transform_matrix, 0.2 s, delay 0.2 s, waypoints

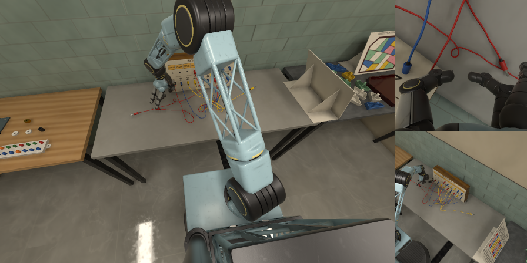R 780 293 76, 21 -8 -97, -59 78 -19, 27, tips 0 -26 158, 30 124 157, 0 24 160, -30 121 160. Base. Camera 8 194 782, 52 -8 -85, -14 -99 0
matrix: -0.777 -0.594 0.208 0.780 -0.619 0.782 -0.077 0.293 -0.117 -0.189 -0.975 0.076; gripper: 0.027; thumb: 0.000 -0.026 0.158; index: 0.030 0.124 0.157; middle: 0.000 0.024 0.160; ring: -0.030 0.121 0.160
base: 0.000 0.000 0.000

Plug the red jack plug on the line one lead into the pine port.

matrix: -0.360 -0.932 0.037 0.728 -0.930 0.361 0.067 0.351 -0.076 -0.010 -0.997 0.066; ring: -0.030 0.125 0.157
